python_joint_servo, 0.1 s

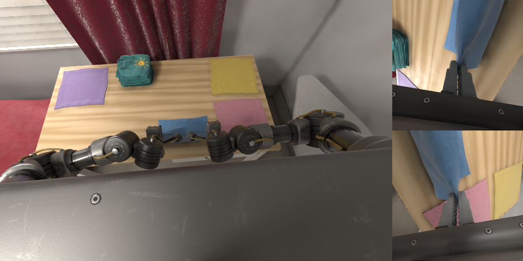R joints 38 26 -93 121 -9 -95 12, 391 -90 962, 60 0 -80, 80 0 60, 5. L joints 28 29 -75 123 -34 -93 22, 390 118 962, 60 0 -80, -80 0 -60, 4. Torso joints 944. Base. Camera 110 -6 1616, 40 -4 -91, -9 -100 0
right.servo_j([0.660, 0.458, -1.631, 2.115, -0.148, -1.655, 0.201])
right.gripper.move(0.005)
left.servo_j([0.484, 0.507, -1.316, 2.148, -0.599, -1.632, 0.379])
left.gripper.move(0.004)
torso.move(0.944)
base.move(0.000, 0.000, 0.000)

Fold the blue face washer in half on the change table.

right.servo_j([0.442, 0.430, -1.315, 2.076, 0.016, -1.630, -0.248])
right.gripper.move(0.007)
left.servo_j([0.252, 0.427, -0.959, 2.112, -0.445, -1.598, -0.109])
left.gripper.move(0.000)
